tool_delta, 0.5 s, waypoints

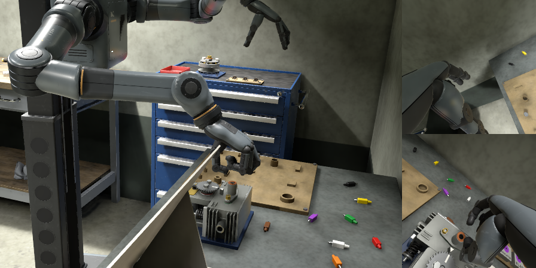R 92 397 902, 1 100 1, 97 -1 -25, 12, tips 17 27 107, 26 66 109, 6 43 75, -13 40 66. L 211 160 1391, 0 100 0, -100 0 9, 96, tips 17 13 122, 29 -106 123, 6 -107 125, -18 -107 121. Base. Camera 522, 1 32 95, 100 -4 0

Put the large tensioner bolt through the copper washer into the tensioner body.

R537501485500500500494t501505499i500494498m500500498r500500500 L500501499 B500500500
